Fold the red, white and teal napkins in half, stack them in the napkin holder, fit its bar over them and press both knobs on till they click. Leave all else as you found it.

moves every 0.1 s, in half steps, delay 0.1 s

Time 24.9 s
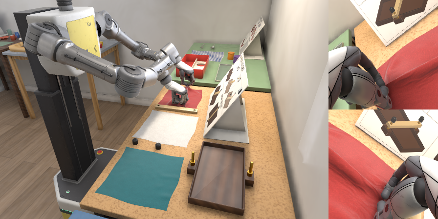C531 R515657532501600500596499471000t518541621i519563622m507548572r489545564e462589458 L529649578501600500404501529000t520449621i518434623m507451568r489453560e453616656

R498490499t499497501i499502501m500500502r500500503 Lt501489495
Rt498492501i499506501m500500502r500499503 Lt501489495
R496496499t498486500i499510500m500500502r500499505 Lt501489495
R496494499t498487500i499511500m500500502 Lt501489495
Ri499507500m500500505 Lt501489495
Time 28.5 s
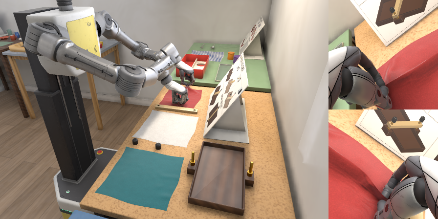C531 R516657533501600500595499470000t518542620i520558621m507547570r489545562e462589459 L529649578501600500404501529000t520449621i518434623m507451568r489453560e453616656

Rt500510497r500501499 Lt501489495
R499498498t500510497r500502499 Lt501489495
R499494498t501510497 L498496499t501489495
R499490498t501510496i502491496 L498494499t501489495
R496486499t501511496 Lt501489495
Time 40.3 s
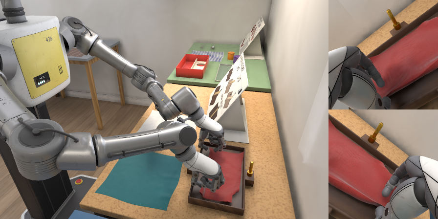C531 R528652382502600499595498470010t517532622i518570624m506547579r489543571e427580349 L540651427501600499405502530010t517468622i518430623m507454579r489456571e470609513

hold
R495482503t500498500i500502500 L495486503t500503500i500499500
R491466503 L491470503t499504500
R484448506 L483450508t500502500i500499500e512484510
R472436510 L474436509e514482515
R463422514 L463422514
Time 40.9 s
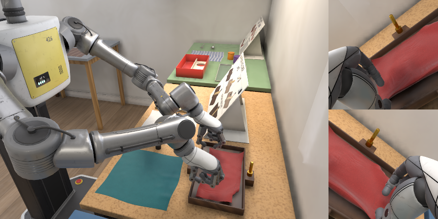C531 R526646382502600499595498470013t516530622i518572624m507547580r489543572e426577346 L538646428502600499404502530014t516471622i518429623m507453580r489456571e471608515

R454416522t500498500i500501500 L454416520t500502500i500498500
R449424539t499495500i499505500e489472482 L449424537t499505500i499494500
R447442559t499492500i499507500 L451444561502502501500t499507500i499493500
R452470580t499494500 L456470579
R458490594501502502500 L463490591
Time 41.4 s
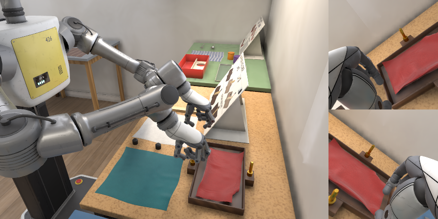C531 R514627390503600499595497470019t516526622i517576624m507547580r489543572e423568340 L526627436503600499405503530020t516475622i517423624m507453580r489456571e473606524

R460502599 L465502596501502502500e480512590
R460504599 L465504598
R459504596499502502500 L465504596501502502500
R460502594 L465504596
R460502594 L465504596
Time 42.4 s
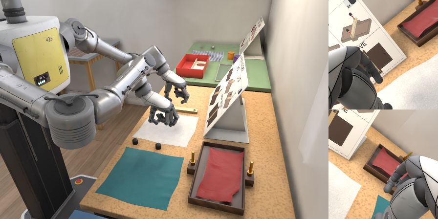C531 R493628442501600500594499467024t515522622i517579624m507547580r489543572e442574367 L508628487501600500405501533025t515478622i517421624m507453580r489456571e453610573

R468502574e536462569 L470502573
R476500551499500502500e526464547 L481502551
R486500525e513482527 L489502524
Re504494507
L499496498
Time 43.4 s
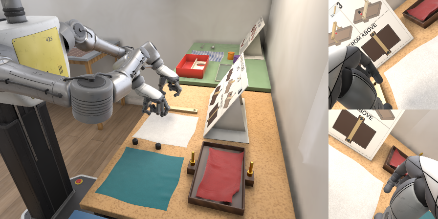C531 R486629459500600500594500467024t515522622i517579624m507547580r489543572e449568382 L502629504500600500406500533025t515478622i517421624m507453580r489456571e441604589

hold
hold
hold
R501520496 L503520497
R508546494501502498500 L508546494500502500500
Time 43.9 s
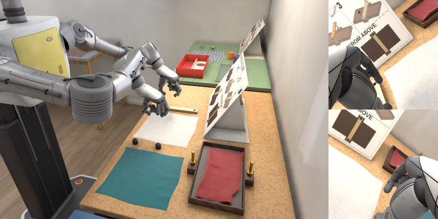C531 R486629459500600500594500467024t515522622i517579624m507547580r489543572e449568381 L502629504500600500406500533025t515478622i517421624m507453580r489456571e441604589

R515572492 L515570492499502498500
R517584491 L519584491
R513582491 L515582492
R508570494501500498500e488546505 L508570494
R503552497 L503554497
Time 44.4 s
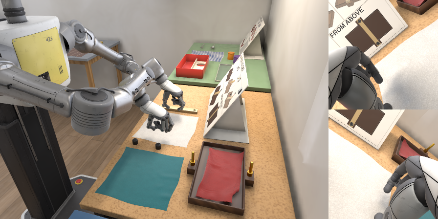C531 R490649457500600500594500466024t515522622i517579624m507547580r489543572e447577382 L506649502500600500406500534025t515478622i517421624m507453580r489456571e436613586

R499538498 L499540498
R498526499 L498524499
R498516501 L496514499
R496506499 L498506499
L498506499
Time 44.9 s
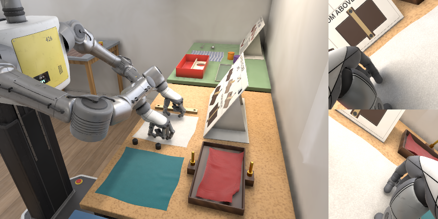C531 R490657457501600500594499466024t515522622i517579623m507547580r489543572e445583383 L507657502501600500406502534024t515478622i517421623m507453580r489456571e433618584

R498506499
Lt500500501
Rt500502500i500499500 Lt500498501i500501501
Rt501505500i500495500 Lt501495501i501504501
hold
Lt500498500i500505500
Rt501504501 Lt500501500
Rt501504501 Li501505500
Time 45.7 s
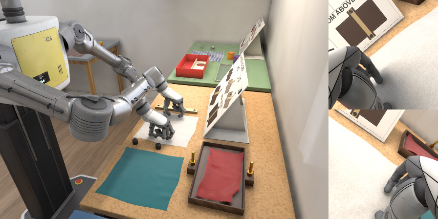C531 R491657457502600500594499466021t516526622i517578623m507547580r489543572e445583383 L507657502502600499406502534023t515477622i517423624m507453580r489456571e433618584

Rt500499501 Lt500497500i500502499
Rt500499500i501495500 Lt500492499i501507498m500500498r500500498
Lt501486498i502512496m500500496r500500497
Lt501486497i502513496r500500497
Ri501495500 Lt501486498i502510497m500500497r500500497
Lt500489498i501508498m500500497r500500497
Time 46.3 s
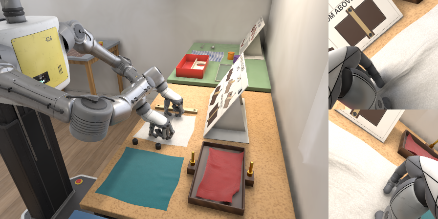C531 R491657456502600500594499466020t516525622i517577623m507547580r489543572e445583383 L507658502501600500406501534006t517467620i519435620m507453576r489456568e432618584

Lt500493500i501504500m500500497r500500497
Lt500497501i500501502m500500497r500500497
Lt499500502i499499503m500500497r500499497
Lt499501502i499498503m500500497r500499497
Lm500499498
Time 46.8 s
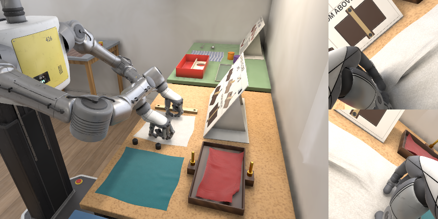C531 R491657456502600500594498465020t516525622i517576623m507547580r489543572e445583383 L507658502501600499406501534000t518460620i520440620m507453572r489456564e432618584

Lm500499500r500499500
Lm500499502r500500502
Rt500504500i500495499m500500499r500500499 Lt499502501i499497502m500500504r500500503
Rt500509498i501490497m500500497r500500497 Lm500500504r500501503
Rt501514497i502486495 Lm500501504r500501503
Rt501514497i502488496m500500496r500500497 Lt499501501i499498502m500500503r500501503
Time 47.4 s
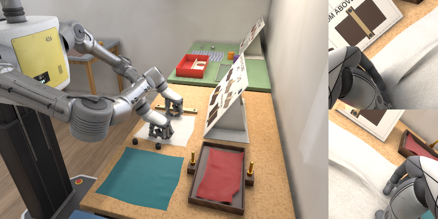C531 R490657457501600500594499466014t516528621i518570622m507547578r489543570e445583383 L507657502501600499406501534000t518460621i519440621m507453574r489456566e432618584

Rt500511498i501492498m500500497r500500497 Lt500497500i500502500
Rt500509499i501494500m500500497r500500497 Lt500492498i501506498m500499498r500499498
Rt500507500i501494500m500500497r500500497 Lt501489496i502509496m500500497r500500497
Rt500506499i501494499m500500497r500501497 Lt501490497i502509497m500500497r500500497
Rt500507499i501493499m500500497r500501497 Lt500492498m500500497r500499497
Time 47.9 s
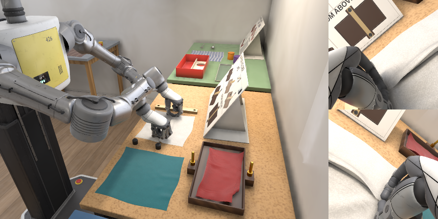C531 R490658457501600500594499466000t519542619i520559620m507547573r489543565e445584383 L507658502501600499406501534000t519456620i521445620m507453573r489456565e432618584

Rt500508498i501493498m500500497r500501497 Lt500492498m500500497r500499497
Rt500508498m500501497r500501497 Lt500491497i500507497m500500497
Rt500509497i501493498 Lt500491497i500508497m500500497r500499498
Rt500508498i501494498r500501499 Lt501491497m500499498r500499498
Rt500508498m500501499r500502499 Lt501490497m500499498
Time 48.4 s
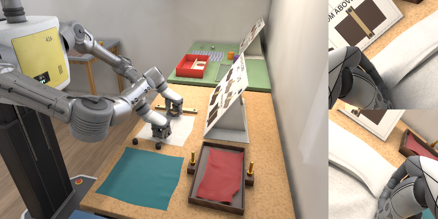C531 R490658457501600500594499466000t519545620i520555620m507548569r489545561e445583383 L507658502501600499406501534000t519456620i520445621m507453569r489454562e432618584

Rt500508497i501493497 Lt501490496i502508496m500499499r500499499
Rt500509497i501492497 L498498499t501489496
Rt500509497 Lt501489496
Rt500509497 Lt501489496i500509496
Rt500510496 Lt501489496
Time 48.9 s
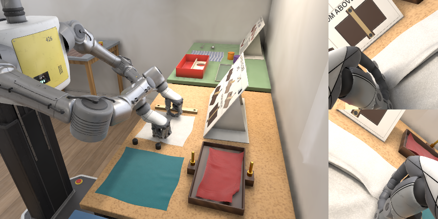C531 R490657457501600500594499466000t519545621i520556621m507548568r489547560e445583383 L507657502501600500406501534000t519455621i522445621m507451568r489453560e433618584

Rt500510496 Lt501490496
Rt499504498i500498498m500500502r500499502 Lt500496498i501503498m500500502r500501502
Rt498490501i498511502m500497505r500499505 Lt498509500i499489501m500503505r500503506
Rt497480502i497521503m500499510r500497509 Lt497519501i497479502m500501510r500501508
Rt496478502i497522503m500499506r500499507 Lt497520501i497477502m500501506r500501506
Rt496479502i497521503m500500504r500499506 Lt497518501i497479502m499500507r500501506
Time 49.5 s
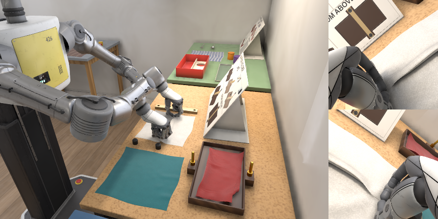C531 R490657457501600500594499466000t518539620i519562621m507546573r489545565e445583383 L507657502501600500406501534000t518462621i519438622m507454573r489456566e433618584

Rt497484501i498516501m500500504r500499503 Lt498513500i498485500m499500504
Rt498487501i498512501 Lt498509500i498490500
Ri498510501m500501503
Rt500500501i500500501 Lt500497500i500502500
Rt501508500i501492500m500500498r500500498 Lt501489500i501510499m501500497r500500497
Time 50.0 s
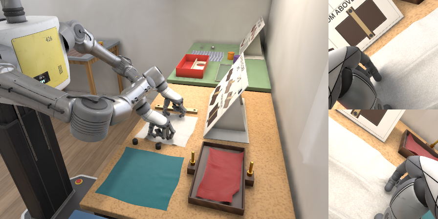C531 R490657457501600500594499466028t515521621i516582622m507547580r489543571e445583383 L507657502501600500406501534029t515480621i516416622m506453580r489457571e433618584

Rt501514499i502486498m500500496r500500497 Lt501484498i502516497
Rt501516497i502483496r500500497 Lt501485498m500500496r500500497
Rt501513498m500500497r500500497 Lt500489498i501509498m500500497r500500497
Rt500508500i500495500m500500497r500500497 Lt499507502i499495503m500500503r500500503
Rt500504501m500500497r500500497 Lt497513503i498490504m500501504
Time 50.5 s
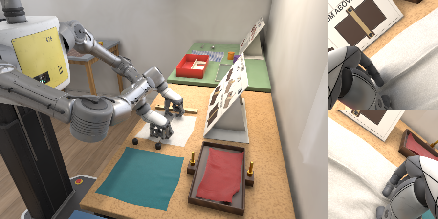C531 R490658457501600500594499466007t517534619i519567620m507547576r489543568e445583383 L507658502501600500406501534006t518464620i519432620m507453576r489457568e433618584

Rt500501501i500500502m500500497r500500497
Ri500500502m500500497r500501497 Lt498509501i499493501m500499502
Rt500500501i500501502 Lt499507501i499495501
Rm500501499r500502500
Rm500500502r500501502 L498502499t499505501
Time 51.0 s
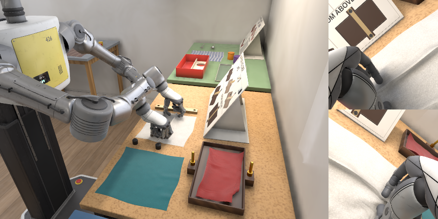C531 R490657457501600500594499466004t517536621i519566621m507547571r489544563e445583383 L507657502501600499406501534022t515475622i517422623m507453580r489457571e433618584

Rt499500501i499502501m500500503r500500503
R498500499m500500504r500499503 L498500499
R498492499i499503502m500500504r500499503 L498494499
R496486499t500499501m500500502 L496488499t500499501i500501501
R494484500t499497501i499503501m500500502r500500502 L494484500t501495500i501505500
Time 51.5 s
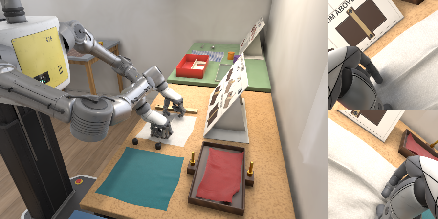C531 R490657457501600500594499466005t517536622i518567623m507547575r489544567e446583383 L507657502501600500406501534026t515479622i517421624m507453581r489457571e433617584

R491486502498500499500t499494500i500504500m500500502r500499503 L491484502
R489494501t499493500i500504500m500499503r500499504 L489492501t500497499i500502499
R489502501m500500502 L491502502t501494498i501506498m500500498r500500499
R493510502m500500502 L494510500t500498500i500502500m499500500r499500500
R496514501 L496514501t500497500i500503500m500500499r500500499
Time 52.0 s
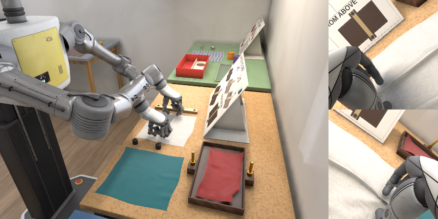C531 R489655457501600499594499466014t516529622i518573624m507546579r489543571e446582383 L505655502501600499406501534018t516474622i517426623m507453580r489457571e432617585

R498514499 L498514499t500501501i500498501m500500501r500500501
R499510498 L498512499i500499500
R499512498i499501500 L496510499
R499512498i499501501 Lt500500501
Rt500499501 L499510498
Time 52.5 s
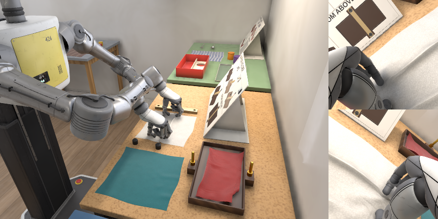C531 R488657457502600499594498466016t516528621i518573623m507547580r489543572e446583384 L505657503502600499406502534015t516471621i518427623m507453580r489457572e431618585

Rt500502500i500498500r500500499 Li499499501
Rt500505500i500495499m500500497r500500497 Li499498502
Rt500508499i501493498
Rt501511498i502490497m500500496r500500497 Lt500499501i500500501
Rt501513498i502490497m500500497r500500497 Lt500496501i500504501
Rt501512499i501492498m500500497r500500497
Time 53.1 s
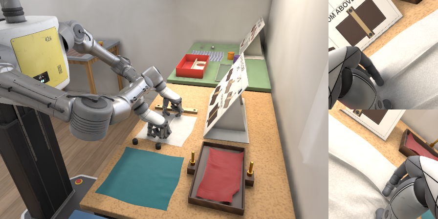C531 R488657457501600499594499466011t516530620i519567621m507547577r489543569e446583384 L505657503502600499406502534015t516472622i518428623m507453580r489457572e431618584

Rt500511499i500494499m500500497r500500497 Lt500500501i500502501
R503506497t500510499m500500497r500500497 Lt501494499i501505498m500500499r500500498
Rt500508500m500500497r500501497 Lt501488497i502510496m500500496r500500497
Rt500505501i500500502m500500497r500501497 Lt501485496i502513495r500500497
Rt499501501i499502502m500500497 Lt501486497m500500497r500500497
